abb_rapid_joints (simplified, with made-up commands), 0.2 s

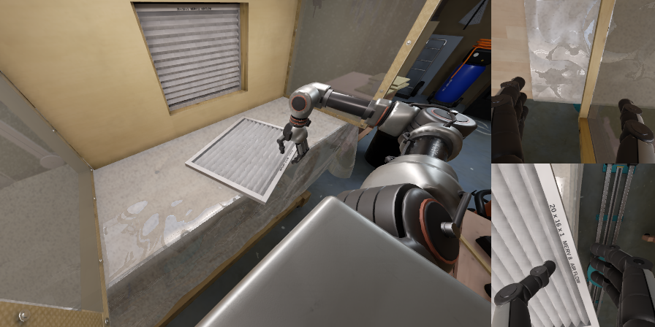R joints 126 94 -125 106 -92 92 4, 397 -531 65, 0 0 -100, -99 -13 0, 49, tips 0 -34 145, 23 33 146, 0 33 146, -23 33 146. L joints 120 40 -107 78 -68 98 -55, 582 261 270, 0 0 -100, 0 -100 0, 126, tips 0 76 145, 23 -74 147, 0 -74 147, -23 -74 147. Torso joints 665. Camera 113 -52 519, 55 -46 -70, -64 -77 0
T_ROB_R: MoveAbsJ [126.0,94.1,-124.7,105.5,-91.8,91.5,4.4], v10, fine, tool0;
T_ROB_R: g_MoveTo 49.1;
T_ROB_R: Set_thumb [0.0,-34.3,144.7];
T_ROB_R: Set_index [23.0,32.5,146.3];
T_ROB_R: Set_middle [0.0,32.5,146.3];
T_ROB_R: Set_ring [-23.0,32.5,146.3];
T_ROB_L: MoveAbsJ [120.2,40.3,-107.3,77.7,-68.5,97.8,-54.6], v10, fine, tool0;
T_ROB_L: g_MoveTo 126.1;
T_ROB_L: Set_thumb [0.0,75.7,144.9];
T_ROB_L: Set_index [23.0,-74.0,146.6];
T_ROB_L: Set_middle [0.0,-74.0,146.6];
T_ROB_L: Set_ring [-23.0,-74.0,146.6];
Set_torso [665.4];

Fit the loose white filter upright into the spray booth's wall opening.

T_ROB_R: MoveAbsJ [125.6,94.0,-124.9,105.4,-91.8,91.0,4.4], v20, fine, tool0;
T_ROB_R: g_MoveTo 49.4;
T_ROB_R: Set_thumb [0.0,-34.4,144.6];
T_ROB_R: Set_index [23.0,32.6,146.2];
T_ROB_R: Set_middle [0.0,32.6,146.2];
T_ROB_R: Set_ring [-23.0,32.6,146.2];
